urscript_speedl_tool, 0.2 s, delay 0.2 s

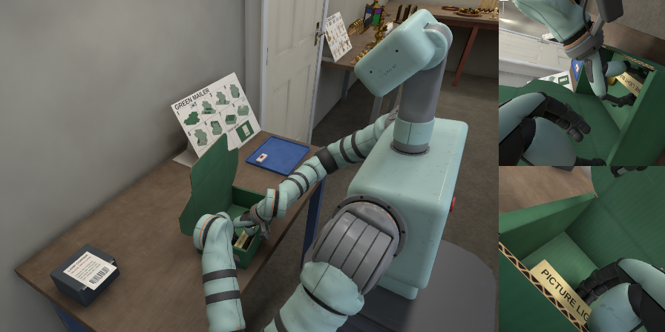R -23 789 701, 0 100 0, -92 0 39, 35, tips 12 14 105, 18 61 106, 3 62 106. L -97 675 626, -40 87 30, -39 14 -91, 31, tips 12 -18 104, 17 -61 106, 4 -61 105. Base. Camera 804, 0 58 81, 100 0 0

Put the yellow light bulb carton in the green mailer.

speedl(in_tool([-0.001, 0.000, -0.006, 0.00, 0.00, 0.00]), a=5) # right
rq_move(145) # right
set_thumb([0.000, 0.011, -0.003]) # right
set_index([0.000, 0.000, 0.000]) # right
set_middle([0.000, -0.003, 0.001]) # right
speedl(in_tool([0.000, 0.000, 0.000, 0.00, 0.00, 0.00]), a=5) # left
rq_move(157) # left
set_thumb([0.000, 0.000, 0.000]) # left
set_index([0.000, 0.000, 0.000]) # left
set_middle([0.000, 0.000, 0.000]) # left
set_base([0.000, 0.000, 0.00])
